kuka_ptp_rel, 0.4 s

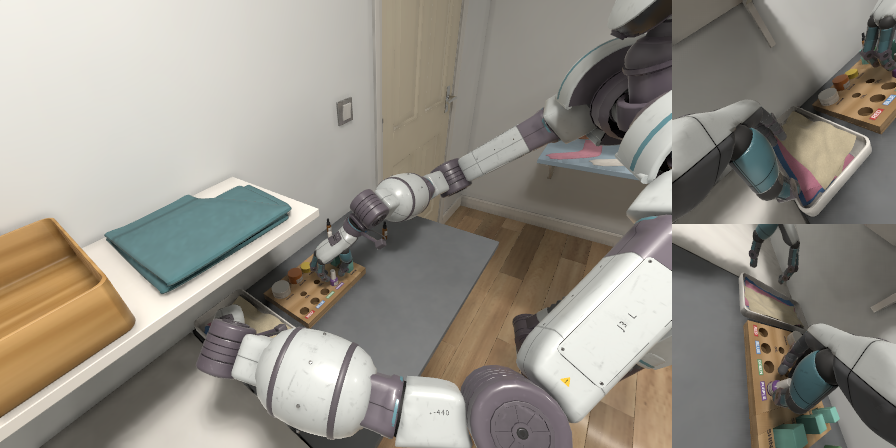R joints 68 18 -61 98 21 -77 29, 735 82 77, 10 -15 -98, 87 50 1, 27, tips 22 34 153, 30 81 155, 5 82 154. L joints 66 39 -29 64 82 -59 -48, 885 377 95, 15 -14 -98, -71 67 -20, 74, tips 21 -10 153, 30 -105 155, 5 -105 154. Torso joints 483. Base. Camera 474 752 755, 27 -78 -57, -96 -27 -9

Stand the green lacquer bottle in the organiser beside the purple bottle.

R: PTP_REL {A1 0.72, A2 -0.07, A3 0.65, A4 0.83, A5 0.97, A6 -1.51, A7 -0.27}
R: GRIP(25.5)
L: GRIP(74.7)
